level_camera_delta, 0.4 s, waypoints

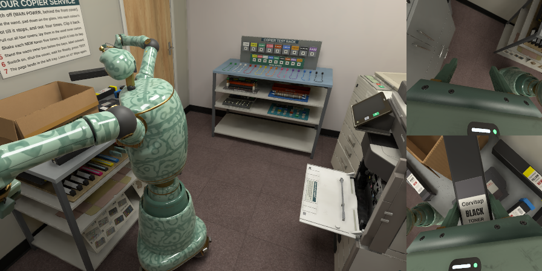R -628 484 1709, -40 89 -24, -51 0 86, 62. L -508 484 416, -45 88 12, 25 0 97, 75. Base. Camera 1629, 0 50 86, 100 0 0

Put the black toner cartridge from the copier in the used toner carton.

R500498500500500501490 L500500499 B489473638
